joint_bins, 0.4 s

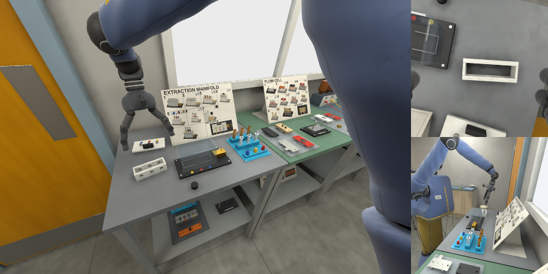R joints 136 -5 -115 94 -63 57 67, 594 206 1068, -22 -11 -97, -49 87 2, 152, tips 0 -88 176, 15 86 178, -15 87 178. Torso joints 543. Base. Head -1 34. Camera 144 -3 1377, 82 -2 -57, -2 -100 0

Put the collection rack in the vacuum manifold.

123 120 125 122 125 135 125 255 128 128 128 128 128 128 128 128 128 128 128 128 128 128 128
